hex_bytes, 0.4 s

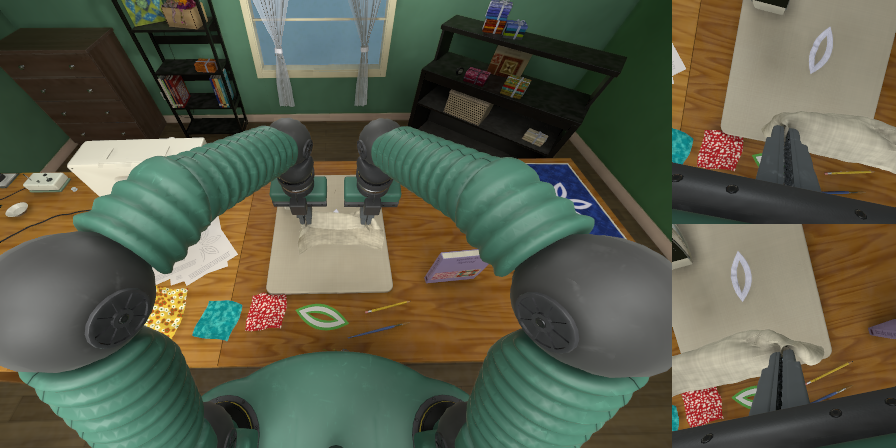R 73 526 386, 1 99 16, 100 -1 -1, 2. L -74 526 387, 0 99 16, 100 0 0, 4. Base. Head 0 55. Camera 1588, 0 82 57, 100 0 0

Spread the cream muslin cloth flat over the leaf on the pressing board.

B788879E17BDA228B5F84BDB8909EF7A7A1289EF89800800800800800
